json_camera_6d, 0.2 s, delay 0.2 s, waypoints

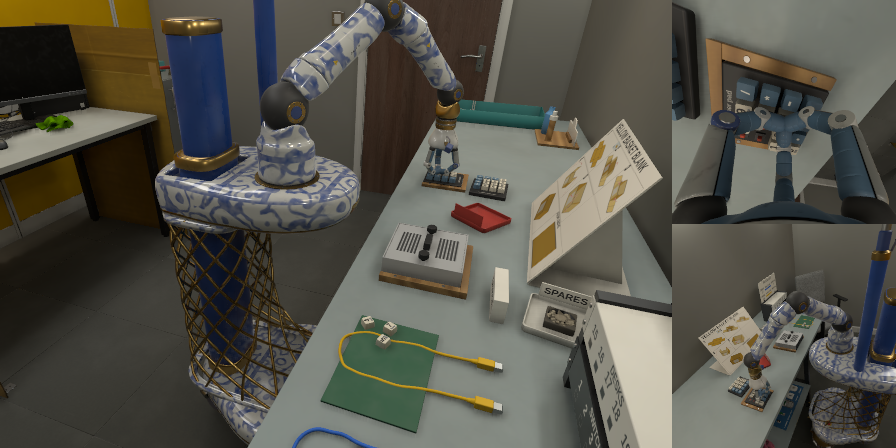R 323 -157 1341, -1 88 48, -84 -27 47, 0, tips 0 -6 130, 6 4 130, -6 3 130. Base. Camera 521, 2 -88 -48
{"arm": {"position": [0.323, -0.157, 1.341], "rotation": [-0.546, 0.396, -0.738, -0.837, -0.274, 0.473], "gripper": 0.000, "thumb": [0.000, -0.006, 0.130], "index": [0.006, 0.004, 0.130], "middle": [-0.006, 0.003, 0.130]}, "base": [0.000, 0.000, 0.000]}

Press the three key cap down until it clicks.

{"arm": {"position": [0.322, -0.185, 1.322], "rotation": [-0.546, 0.390, -0.741, -0.837, -0.277, 0.472], "gripper": 0.031, "thumb": [0.000, -0.025, 0.133], "index": [0.022, 0.012, 0.133], "middle": [-0.022, 0.013, 0.133]}, "base": [-0.001, 0.000, 0.001]}
